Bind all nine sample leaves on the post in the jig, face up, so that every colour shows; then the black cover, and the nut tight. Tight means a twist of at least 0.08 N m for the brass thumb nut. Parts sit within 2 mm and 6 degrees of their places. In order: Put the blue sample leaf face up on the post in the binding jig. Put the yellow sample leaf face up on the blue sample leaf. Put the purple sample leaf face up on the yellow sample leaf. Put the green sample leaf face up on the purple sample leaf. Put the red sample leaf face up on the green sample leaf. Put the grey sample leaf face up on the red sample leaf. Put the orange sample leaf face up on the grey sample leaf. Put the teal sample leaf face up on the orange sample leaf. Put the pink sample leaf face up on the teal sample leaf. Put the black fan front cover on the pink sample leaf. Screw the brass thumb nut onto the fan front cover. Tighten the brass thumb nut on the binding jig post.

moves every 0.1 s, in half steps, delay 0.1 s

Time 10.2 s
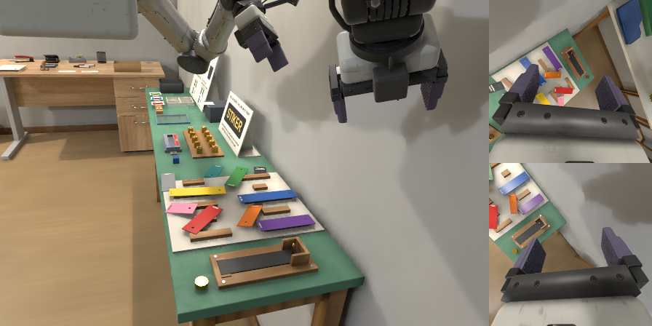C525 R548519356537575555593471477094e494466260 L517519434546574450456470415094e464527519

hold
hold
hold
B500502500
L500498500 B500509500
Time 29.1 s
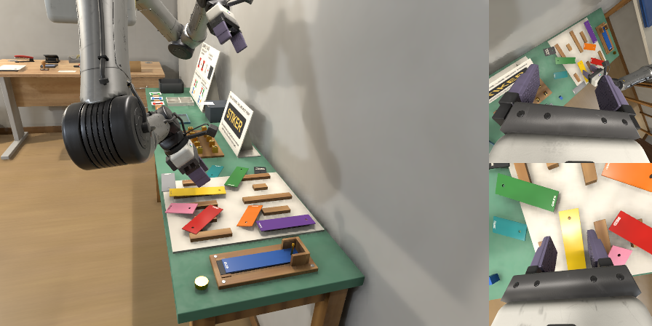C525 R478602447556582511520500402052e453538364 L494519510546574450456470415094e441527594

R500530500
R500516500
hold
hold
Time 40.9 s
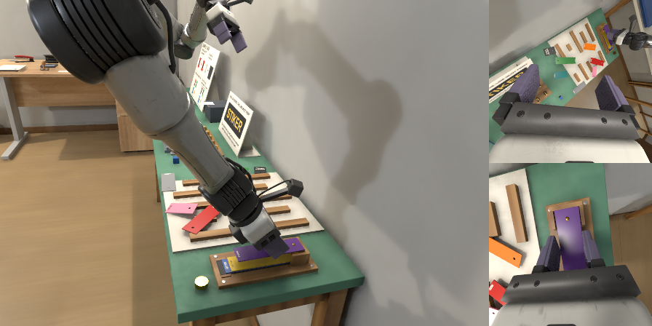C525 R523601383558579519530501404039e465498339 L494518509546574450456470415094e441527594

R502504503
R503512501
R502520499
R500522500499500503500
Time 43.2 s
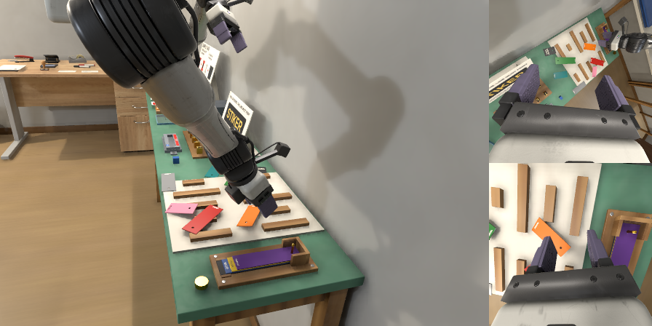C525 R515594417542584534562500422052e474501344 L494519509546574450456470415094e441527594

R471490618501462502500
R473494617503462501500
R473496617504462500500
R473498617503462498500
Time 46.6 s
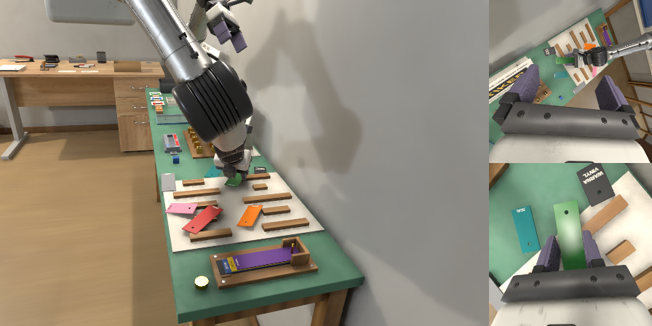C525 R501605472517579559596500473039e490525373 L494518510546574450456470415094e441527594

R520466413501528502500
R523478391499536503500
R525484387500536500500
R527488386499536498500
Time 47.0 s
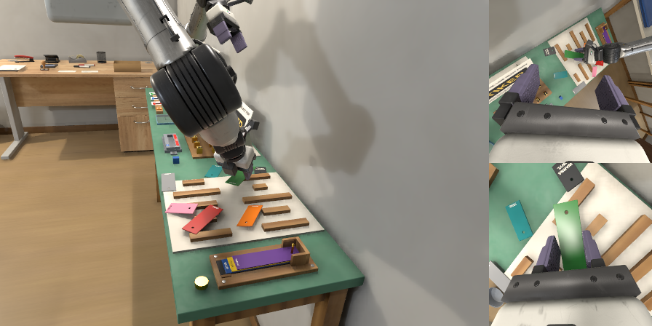C525 R506598454527580554589501454039e481517358 L494519509546574450456470415094e441527594

R526490384500538500500
R526494384500538500500
R526496384500538500500
R526498384498538501500
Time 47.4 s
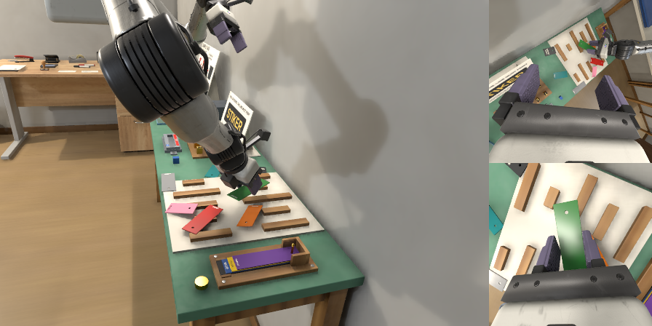C525 R511596430541580545574501432039e472508347 L494518509546574450456470415094e441527595

R526500384498538501500
R526502384497538499500
R523504383499538498500
R523506383500536500500
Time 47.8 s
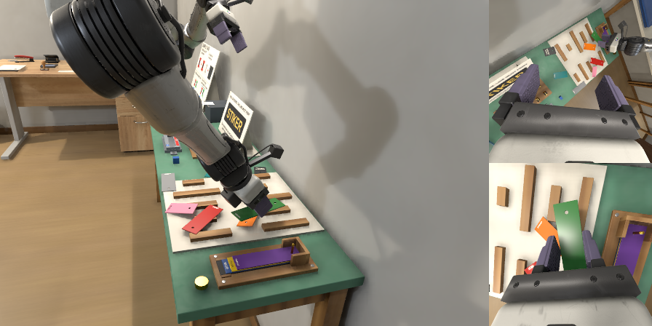C525 R516596406551580531553500415039e466499340 L494518509546574450456470415094e441527595

R523506391498534501500
R518504414498528501500
R512504442500520500500
R505504469500510500500
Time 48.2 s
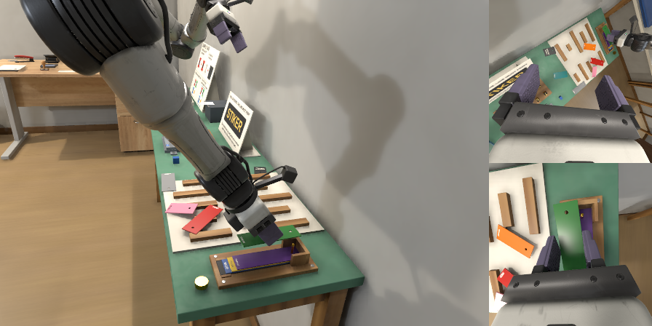C525 R520597385556580519533500405039e464495338 L494518509546574450456470415094e441527594

hold
hold
hold
R500500500
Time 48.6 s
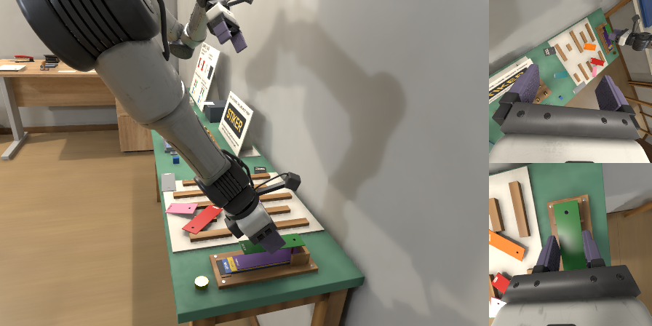C525 R521598383557580518530500405039e464494338 L494519509546574450456470415094e441527594

hold
R498506501500502500500
R498510501
R499514503
R500512500
R499508498499500503500
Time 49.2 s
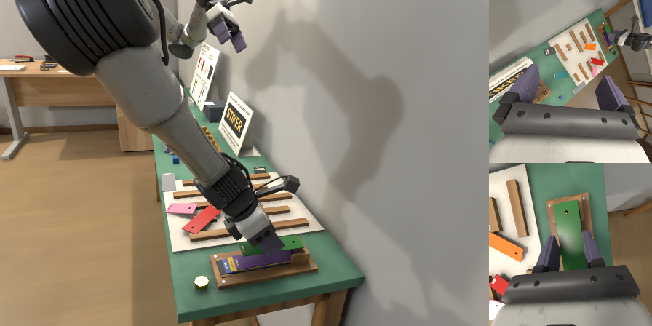C525 R521600383557580517529500404039e463497338 L494519509546574450456470415094e441527594

R498506497
R498504501500500500500
R496504505
R501502502
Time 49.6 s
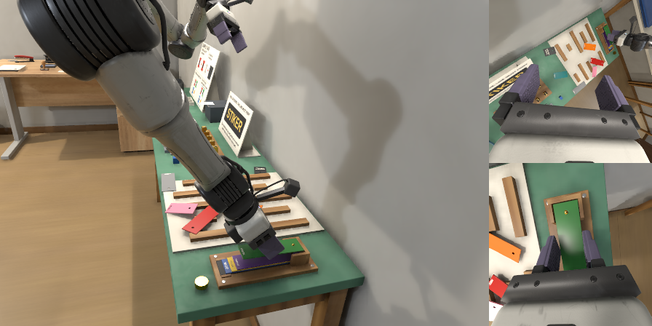C525 R520601383556581517529500404039e463497338 L494518509546574450456470415094e441527594

R506502499
R503500498
R496502500
R497502502
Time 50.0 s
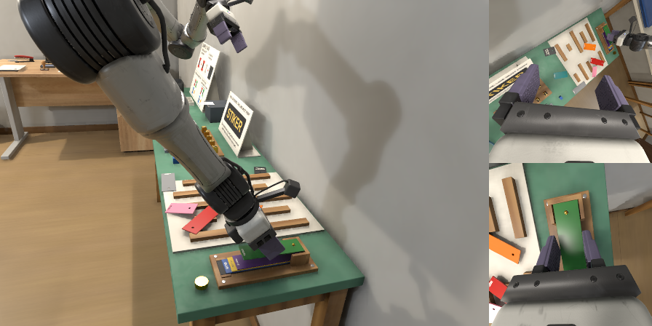C525 R521601383556581517529500404039e463498339 L494518509546574450456470415094e441527594

R502504503
R503510501
R502518499
R500518500499500503500
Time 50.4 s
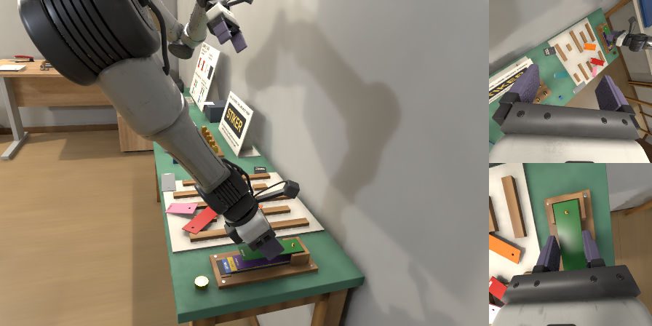C525 R521603383556581517529500404039e463500339 L494518509546574450456470415094e441527594

R500514500499500505514
R502506499498500504513
hold
R500500500500500500500
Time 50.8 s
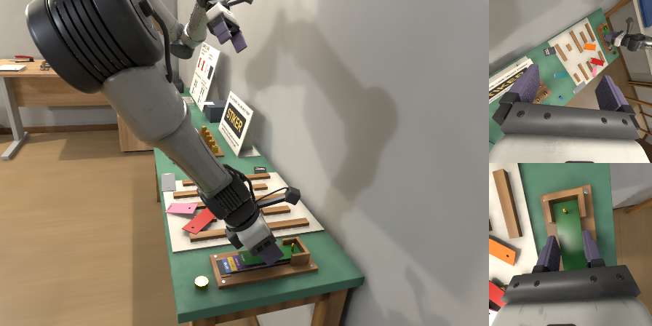C525 R521605383555582516529500404043e464501340 L494518509546574450456470415094e441527594

R500500500
R500500500
hold
hold
R498482501501504502500
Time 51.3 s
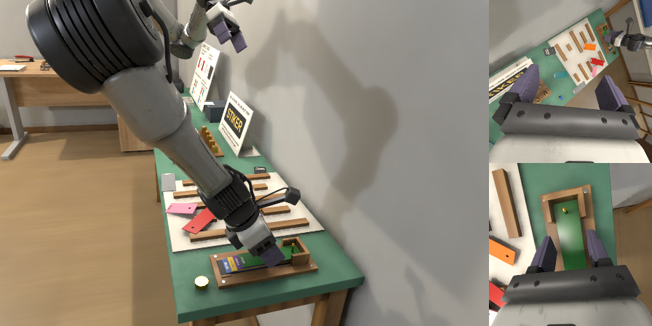C525 R521605383555582517529500404052e464501340 L494519509546574450456470415094e441527594

R493464504501510506500
R483460510505528516500
R468470521509548527500
R459482529510562532500
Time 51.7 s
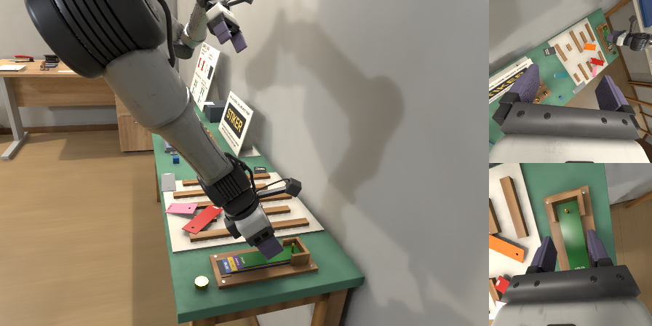C525 R518599384550586511515504401052e466495338 L494518509546574450456470415094e441527594

R457490529507566531500
R458492528504568526500
R458492528501570525500e496530509
R458494528497570523500
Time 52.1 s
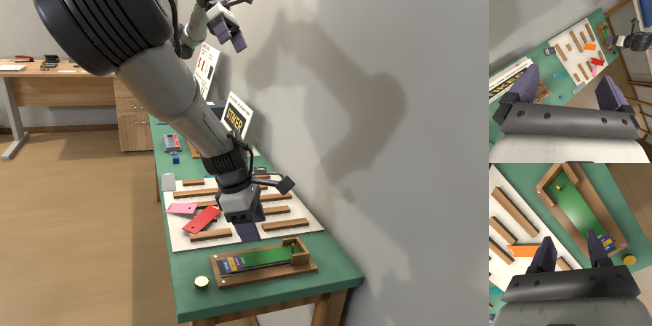C525 R510596390533594495467507406052e467498340 L494519509546574450456470415094e441527594

R457494526495570519500
R458494528490570515500
R460494527487572513500
R458496528484570508500
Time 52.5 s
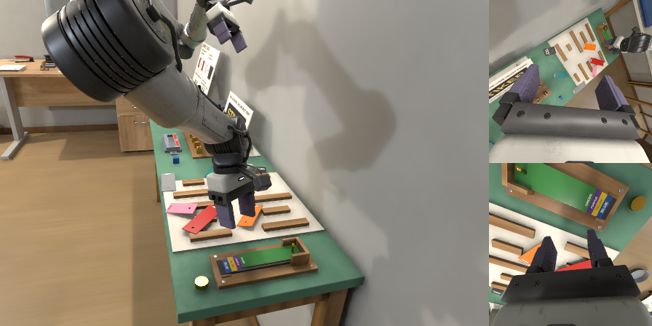C525 R501595396514597479425496434052e466507344 L494518509546574450456470415094e441527594

R458496528480570505500
R458496528477570505500
R458496528475570501500
R460496527470566497500
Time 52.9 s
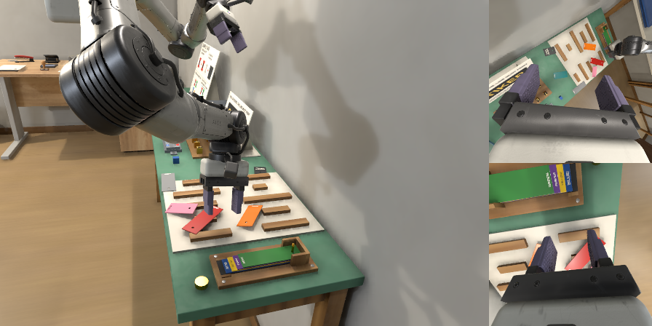C525 R492594401495593463403487480052e464520351 L494519509546574450456470415094e441527594

R458498528467564496500
R460498527465562493500e492556549
R462498525465558493500e510540543
R470498520472544492500e526518531
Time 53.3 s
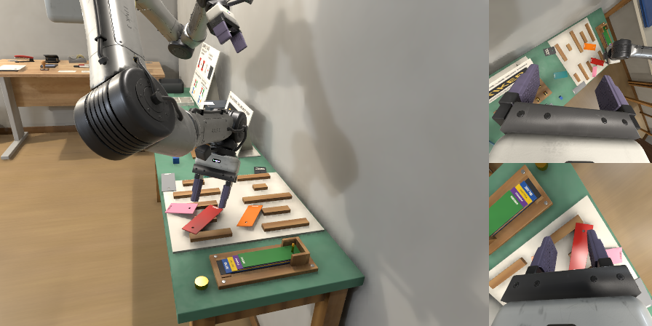C525 R483593407478583448404492528052e463531361 L494518510546574450456470415094e441527594

R480498514480530494500e536502518
R490498506489516497500e526494508
Re511496503
R499500498
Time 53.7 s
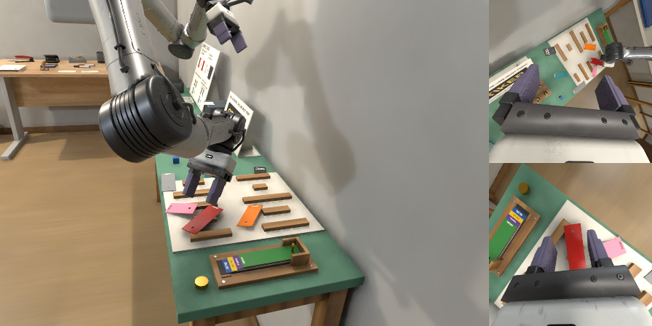C525 R480593410471577443411500546052e468531363 L494518509546574450456470415094e441527594

hold
R500502500
R500516500e509500504
R498534501e517502509
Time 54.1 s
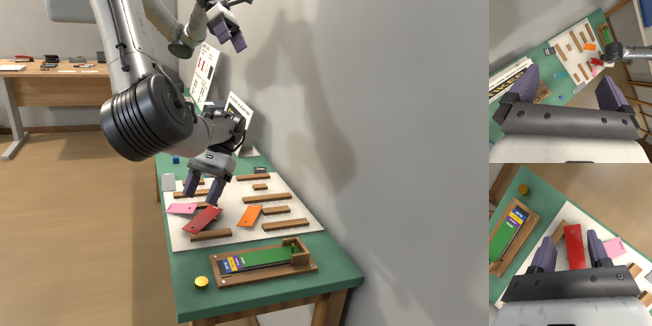C525 R480594410470577443411500546052e469531363 L494519509546574450456470415094e441527594

R501546502e513508513
R499550503
R499542503
R498530501
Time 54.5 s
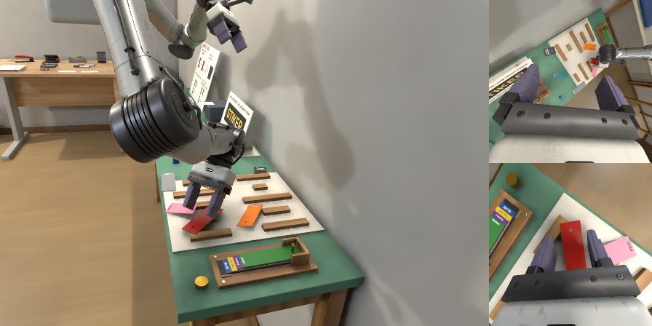C525 R480604410470576443411500546052e470533366 L494518510546574450456470415094e441527594

R500518500
R500510500
R500506500
hold
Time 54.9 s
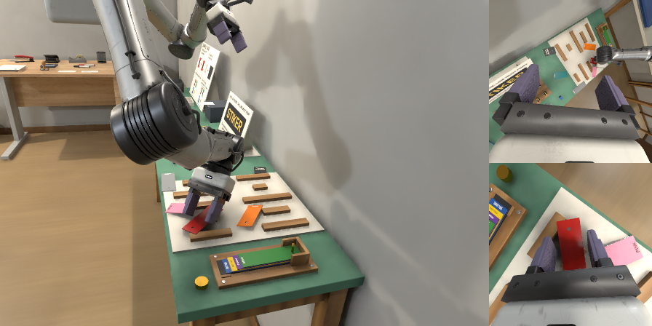C525 R480606410470577443411500546052e470534367 L494518509546574450456470415094e441527594

R500502500
R500500500500500500480
hold
R500502500
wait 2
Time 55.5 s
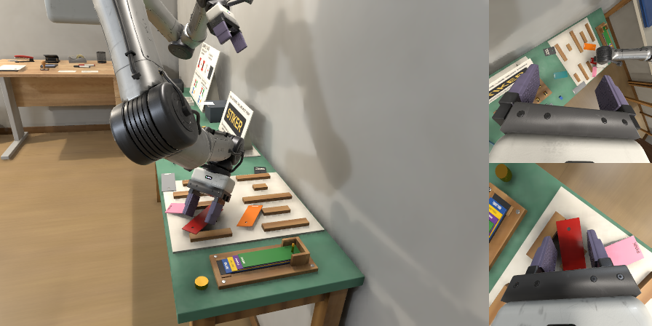C525 R479607410470577443411500546040e469535367 L494519509546574450456470415094e441527594

hold
hold
hold
R508480498500494500490
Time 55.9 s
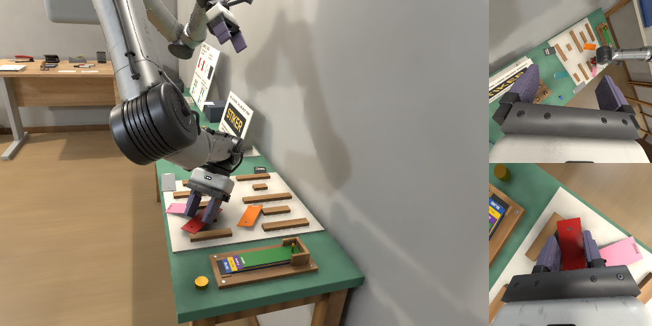C525 R479607410470576443411500546039e469535367 L494519509546574450456470415094e441527594

R515462493500486500500
R531458481500464500500
R545470470500440500500
R554480465500426500500
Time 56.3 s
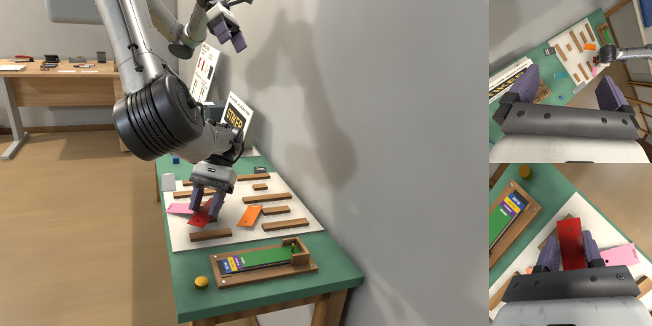C525 R485600407485577438403500523039e473529364 L494519509546574450456470415094e441527594

R557488466500424500500
R558492468500424500500
R559492469500424500500
R557494470500424500500
